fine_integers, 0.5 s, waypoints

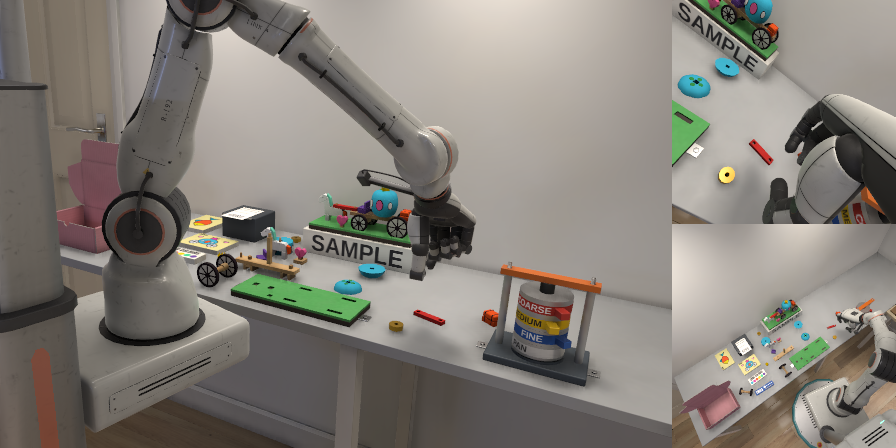R 496 -270 132, 1 -1 -100, 98 21 1, 26, tips 24 33 154, 23 99 157, 9 62 105, -14 57 94, -30 56 85. Base. Camera -429 -768 532, 75 59 -28, 63 -78 5
49628,-27011,13203,19604,24358,42,2570,2359,3335,15439,2347,9877,15676,924,6194,10516,-1388,5707,9390,-3020,5579,8480,0,0,0

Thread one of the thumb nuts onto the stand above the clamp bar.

48212,-22938,4561,19525,24479,-79,2566,2367,3343,15439,2328,9880,15669,925,6199,10451,-1394,5721,9385,-2969,5569,8449,3,-20,1
